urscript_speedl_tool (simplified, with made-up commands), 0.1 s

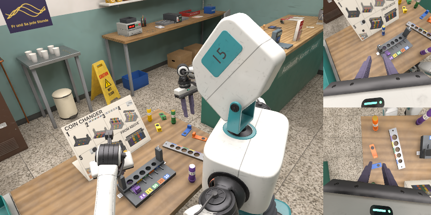R 114 717 1073, 12 98 -14, -82 2 -57, 38. L -215 636 577, -18 84 52, 94 0 33, 44. Base. Camera 878, -3 53 85, 100 6 0

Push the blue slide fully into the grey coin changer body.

right: speedl(in_tool([-0.106, -0.101, 0.139, 0.04, -0.41, -0.82]), a=5)
right: rq_move(179)
left: speedl(in_tool([0.000, 0.000, 0.000, 0.00, 0.00, 0.00]), a=5)
left: rq_move(168)
set_base([0.000, 0.000, 0.00])
